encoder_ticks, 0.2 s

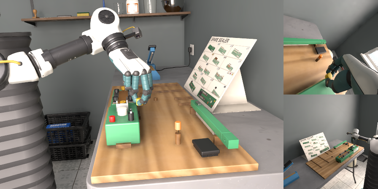R joints 0 20 109 -16 -97 73, 376 -420 137, 1 0 -100, 28 -96 0, 9, tips 15 34 124, 23 59 125, 6 58 125, -10 43 56, -22 41 51. Torso joints 397. Base. Camera 119 -956 315, 43 86 -27, 89 -45 -5
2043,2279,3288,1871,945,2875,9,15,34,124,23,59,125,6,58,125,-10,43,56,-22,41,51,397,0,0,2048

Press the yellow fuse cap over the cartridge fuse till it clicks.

1985,2316,3348,1904,925,2905,0,16,44,121,22,54,124,6,54,123,-10,42,57,-21,41,52,397,0,0,2048
